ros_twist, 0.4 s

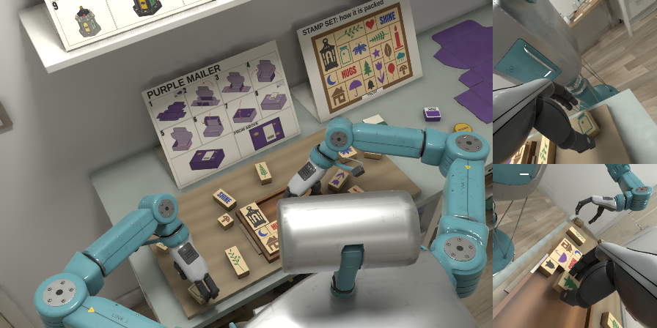R 473 -127 86, 0 0 -100, -9 100 0, 27, tips 15 23 125, 21 64 126, 4 65 126. L 377 200 72, 0 1 -100, 92 40 0, 66, tips 16 -6 125, 21 -87 125, 4 -87 126. Base. Camera -226 267 1182, 61 -22 -76, -39 -92 -5

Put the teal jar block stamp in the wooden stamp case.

right_twist: {linear: {x: -0.004, y: 0.001, z: -0.012}, angular: {x: 0.00, y: 0.00, z: 0.03}}
right_gripper: {position: 0.012}
right_thumb: {thumb_x: 0.000, thumb_y: 0.000, thumb_z: 0.000}
right_index: {index_x: 0.000, index_y: 0.000, index_z: 0.000}
right_middle: {middle_x: 0.000, middle_y: 0.000, middle_z: 0.000}
left_twist: {linear: {x: 0.000, y: 0.001, z: -0.009}, angular: {x: 0.00, y: 0.00, z: 0.00}}
left_gripper: {position: 0.066}
left_thumb: {thumb_x: 0.000, thumb_y: 0.000, thumb_z: 0.000}
left_index: {index_x: 0.000, index_y: 0.002, index_z: 0.000}
left_middle: {middle_x: 0.000, middle_y: 0.000, middle_z: 0.000}
cmd_vel: {linear: {x: 0.000, y: 0.000}, angular: {z: 0.000}}
